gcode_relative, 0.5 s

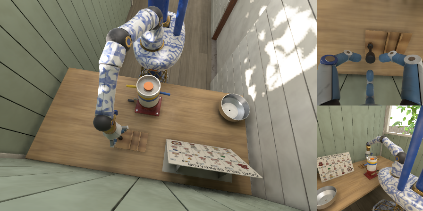R 670 -85 126, 0 0 -100, 43 90 0, 45, tips 0 -31 133, 26 15 133, -26 15 133. Base. Camera 800 120 942, -39 -1 -92, -16 98 6

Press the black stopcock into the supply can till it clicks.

G91 G1 X0.0 Y1.1 Z-23.0 A0.0 B0.0 C0.0 S45.1
